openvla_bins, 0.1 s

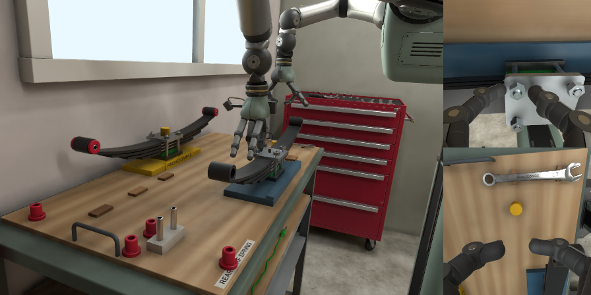R 233 -172 1280, -4 96 26, 91 14 -39, 23, tips 0 -21 128, 23 98 133, 0 20 131, -23 102 129. L 98 1 899, 3 96 29, 48 -27 83, 24, tips 0 22 145, 23 -100 131, 0 -20 146, -23 -99 132. Base. Camera 343, 5 -96 -26

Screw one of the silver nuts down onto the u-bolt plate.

128 128 128 128 128 128 47 128 128 128 128 128 128 128 128 128 128 128 128 128 128 128 127 89 116 48 128 128 128 128 128 128 128 128 128 128 128 128 128 128 128
